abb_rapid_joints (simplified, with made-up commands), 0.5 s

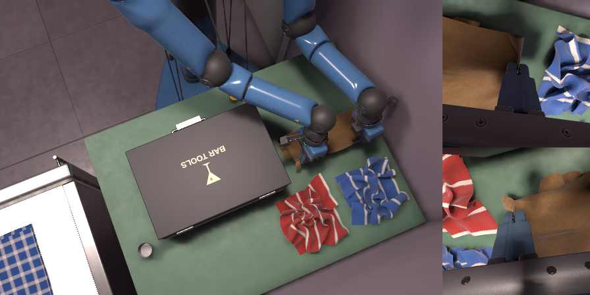R joints -44 33 59 -16 -87 -46, 531 132 66, 26 -14 -96, -97 -2 -26, 2. L joints 13 9 95 -4 -88 -101, 539 335 68, 26 13 -96, 97 2 26, 2. Torso joints 707. Base. Camera 674 -210 1339, -21 8 -97, 37 93 0
T_ROB_R: MoveAbsJ [-43.8,32.8,59.1,-16.1,-86.7,-45.9], v10, fine, tool0;
T_ROB_R: g_MoveTo 2.1;
T_ROB_L: MoveAbsJ [12.8,9.4,95.0,-3.9,-88.2,-101.1], v10, fine, tool0;
T_ROB_L: g_MoveTo 2.2;
Set_torso [707.0];
Set_base [0.0,0.0,0.0];

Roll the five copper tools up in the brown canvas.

T_ROB_R: MoveAbsJ [-43.5,33.5,55.7,-16.1,-83.9,-45.4], v30, fine, tool0;
T_ROB_R: g_MoveTo 0.0;
T_ROB_L: MoveAbsJ [12.7,9.6,92.3,-3.9,-85.6,-100.8], v30, fine, tool0;
T_ROB_L: g_MoveTo 0.0;
Set_base [-0.1,0.0,0.0];
